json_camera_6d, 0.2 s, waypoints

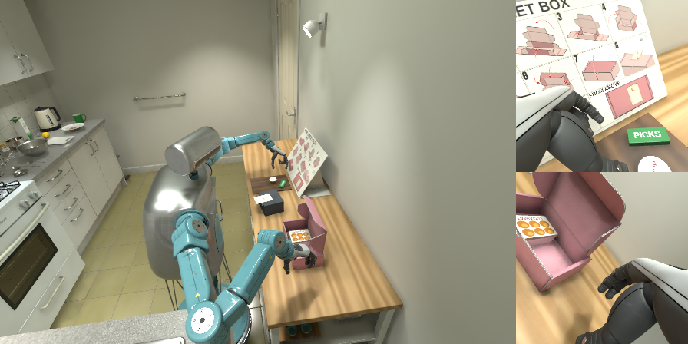R 145 344 921, 6 85 52, 93 -24 29, 66, tips 15 6 124, 21 87 126, 4 87 125. L 139 -32 1605, -1 100 2, -100 -1 0, 44, tips 15 -6 124, 15 -87 125, 6 -44 74. Base. Camera 911, -6 -85 -52
{"right": {"position": [0.145, 0.344, 0.921], "rotation": [-0.371, -0.463, 0.805, 0.927, -0.243, 0.288], "gripper": 0.066, "thumb": [0.015, 0.006, 0.124], "index": [0.021, 0.087, 0.126], "middle": [0.004, 0.087, 0.125]}, "left": {"position": [0.139, -0.032, 1.605], "rotation": [0.004, 0.024, -1.000, -1.000, -0.010, -0.004], "gripper": 0.044, "thumb": [0.015, -0.006, 0.124], "index": [0.015, -0.087, 0.125], "middle": [0.006, -0.044, 0.074]}, "base": [0.000, 0.000, 0.000]}

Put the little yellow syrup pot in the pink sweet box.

{"right": {"position": [0.145, 0.344, 0.921], "rotation": [-0.371, -0.463, 0.805, 0.926, -0.243, 0.288], "gripper": 0.066, "thumb": [0.015, 0.006, 0.124], "index": [0.021, 0.087, 0.126], "middle": [0.004, 0.088, 0.125]}, "left": {"position": [0.134, -0.032, 1.600], "rotation": [0.003, 0.024, -1.000, -1.000, -0.010, -0.004], "gripper": 0.044, "thumb": [0.015, -0.006, 0.124], "index": [0.015, -0.086, 0.125], "middle": [0.006, -0.044, 0.075]}, "base": [0.000, 0.000, 0.000]}
